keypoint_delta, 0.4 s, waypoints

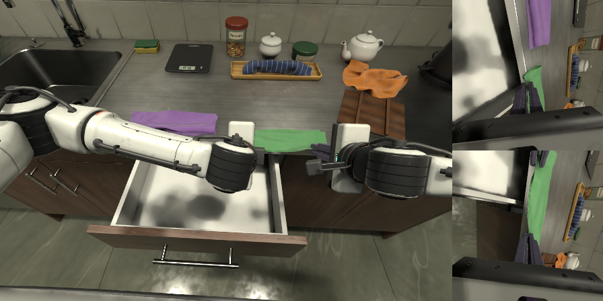R 238 419 332, 3 71 71, 4 -71 70, 4. L 59 421 338, 20 70 69, 4 -71 71, 8. Base. Head 3 52. Camera 1343, 0 79 61, 100 0 0

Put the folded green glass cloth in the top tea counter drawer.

R500500500500504495500498501 L500498501500506495501499501 E500500
